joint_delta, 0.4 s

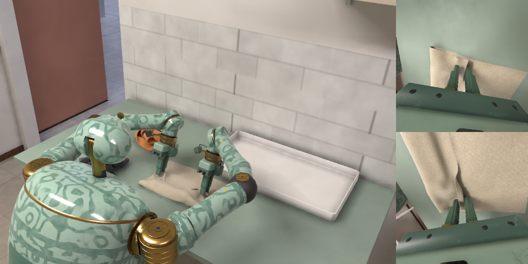R joints 117 20 -92 72 -115 132 97, 576 -107 23, -38 1 -92, 92 -1 -38, 14. L joints 117 19 -92 72 -116 132 97, 575 104 22, -38 1 -93, 93 0 -38, 15. Torso joints 109. Base. Camera -439 -750 972, 72 48 -50, 57 -82 2

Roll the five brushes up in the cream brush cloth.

R524492493483498508481511 L519498504493498501498511 B500500500
